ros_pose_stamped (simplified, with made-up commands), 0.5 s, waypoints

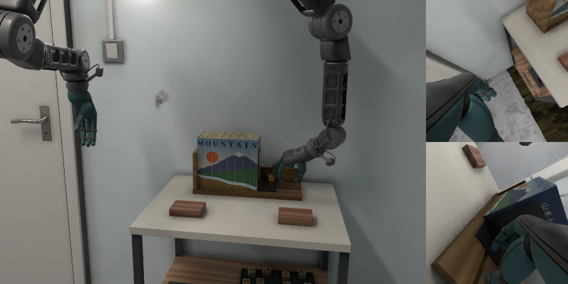R 214 -432 60, 47 -4 -88, 29 95 12, 44, tips 15 21 125, 24 74 125, 7 86 126, -10 40 66. L 172 242 246, -55 11 -83, -80 23 56, 96, tips 15 12 123, 21 -106 124, 4 -106 125, -13 -107 122. Base. Camera -1084 67 507, 96 -17 -23, -17 -99 0
right_pose: {position: {x: 0.2142, y: -0.4316, z: 0.0600}, orientation: {x: 0.158, y: 0.957, z: 0.021, w: 0.240}}
right_gripper: {position: 0.0437}
right_thumb: {thumb_x: 0.0148, thumb_y: 0.0211, thumb_z: 0.1248}
right_index: {index_x: 0.0238, index_y: 0.0736, index_z: 0.1254}
right_middle: {middle_x: 0.0066, middle_y: 0.0861, middle_z: 0.1262}
right_ring: {ring_x: -0.0099, ring_y: 0.0399, ring_z: 0.0657}
left_pose: {position: {x: 0.1715, y: 0.2417, z: 0.2462}, orientation: {x: 0.581, y: -0.760, z: -0.219, w: 0.192}}
left_gripper: {position: 0.0960}
left_thumb: {thumb_x: 0.0151, thumb_y: 0.0120, thumb_z: 0.1231}
left_index: {index_x: 0.0211, index_y: -0.1057, index_z: 0.1242}
left_middle: {middle_x: 0.0040, middle_y: -0.1062, middle_z: 0.1253}
left_ring: {ring_x: -0.0125, ring_y: -0.1069, ring_z: 0.1216}
base: {forward: 0.0000, left: 0.0000, turn_left: 0.000}

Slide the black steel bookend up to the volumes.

right_pose: {position: {x: 0.1238, y: -0.4259, z: 0.1300}, orientation: {x: 0.150, y: 0.942, z: 0.007, w: 0.301}}
right_gripper: {position: 0.0960}
right_thumb: {thumb_x: 0.0152, thumb_y: -0.0121, thumb_z: 0.1227}
right_index: {index_x: 0.0239, index_y: 0.1058, index_z: 0.1239}
right_middle: {middle_x: 0.0062, middle_y: 0.1071, middle_z: 0.1248}
right_ring: {ring_x: -0.0099, ring_y: 0.0398, ring_z: 0.0657}
left_pose: {position: {x: 0.1720, y: 0.2418, z: 0.2457}, orientation: {x: 0.581, y: -0.760, z: -0.219, w: 0.192}}
left_thumb: {thumb_x: 0.0150, thumb_y: 0.0120, thumb_z: 0.1231}
left_ring: {ring_x: -0.0126, ring_y: -0.1069, ring_z: 0.1215}
base: {forward: 0.0002, left: 0.0004, turn_left: 0.000}
